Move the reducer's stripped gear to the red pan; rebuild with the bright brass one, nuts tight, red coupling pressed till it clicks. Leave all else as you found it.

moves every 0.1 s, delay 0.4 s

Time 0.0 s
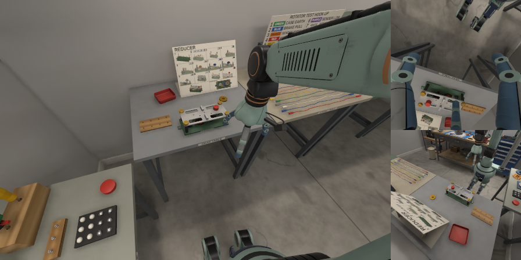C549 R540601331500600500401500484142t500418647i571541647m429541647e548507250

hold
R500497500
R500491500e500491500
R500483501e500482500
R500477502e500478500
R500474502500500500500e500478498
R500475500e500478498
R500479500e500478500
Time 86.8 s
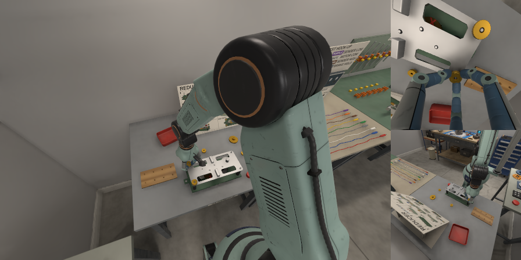C549 R491657334501600499405500468019t500482646i515509646m486510646e521524293

R500499500499441500500t500503499i496497498m504497498
R501500501500449501500t500499500i501501500m499501500
R500500501500491500500t500497500i503502500m497502500
R500500500500536499500
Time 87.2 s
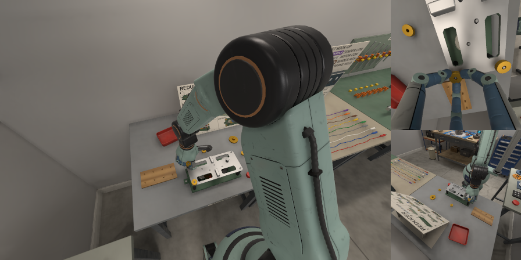C549 R491657334500600499465499406019t500482646i515509646m486510646e521524293

R500500500500555500500
R500500500501558500500t500500499
R500500500500558499500t500501500i501500500m498501500
R500500500500558499500t500499500i502500500
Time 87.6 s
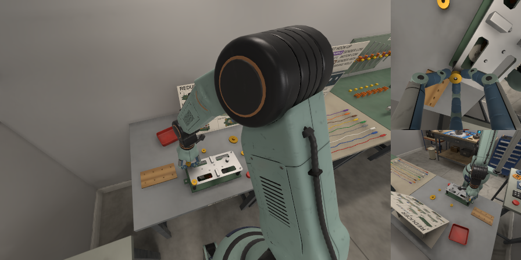C549 R491657334501600498513498401024t500479646i517511646m483511646e521524293

R500500500500558499500t500498501m498500500
R500500500500559500500m498500500
R500500500500559500500i501501501
R500500500500558499500
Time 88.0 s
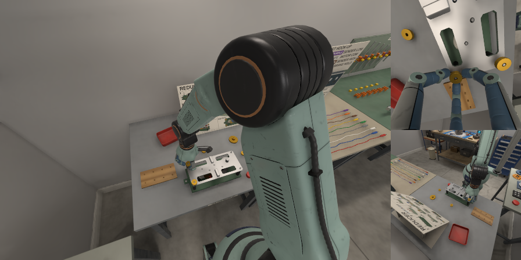C549 R491657334500600499440499420026t500479645i518511646m482512646e521524293

R500500500500558499500
R500500500500559499500
R500500500501558499500
R500500500501558500500
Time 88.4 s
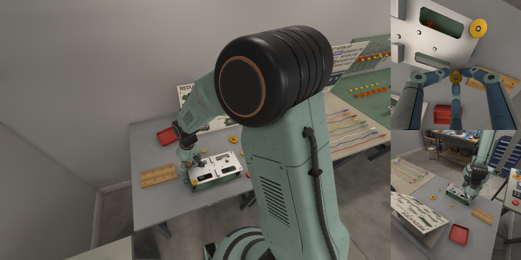C549 R491657334500600499400500497030t500477646i520511646m480512646e521524293

R500500500500559500500
R500500500500558500500
R500500500500559499500
R500500500500558499500
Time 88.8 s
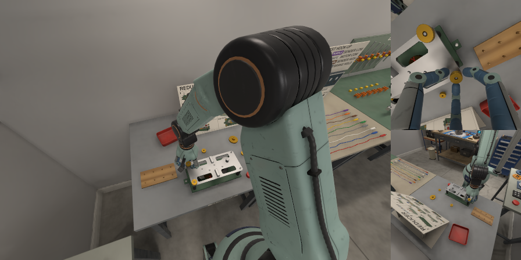C549 R491657334501600499435502576031t500477646i520512647m480512646e521524293

R500500500500559499500
R500500500501558500500
R500500500501558500500
R500499500500559499500
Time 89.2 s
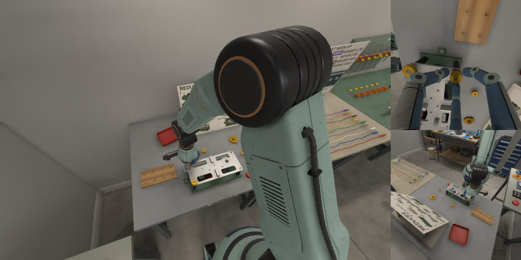C549 R491657334501600498518502598031t500477646i520512647m480512646e521524293

R500500500500559499500
R500500500501558499500t500504500i495497499m504498500
R500500500501558499500
R500500500500554500500t500504500i496497500m504498500
